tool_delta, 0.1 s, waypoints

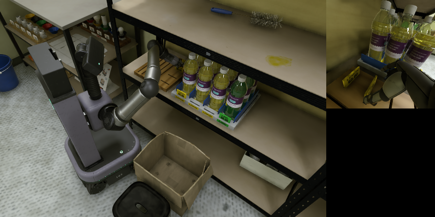R 90 840 1130, 37 82 44, 77 0 -64, 51, tips 13 -4 104, 12 83 105, 5 37 62, -8 34 55. Base. Camera 1521, 0 74 67, 100 0 0

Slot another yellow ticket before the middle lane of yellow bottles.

R493500524500502499501t499500500i500501500m500500500r500500499 B500500499
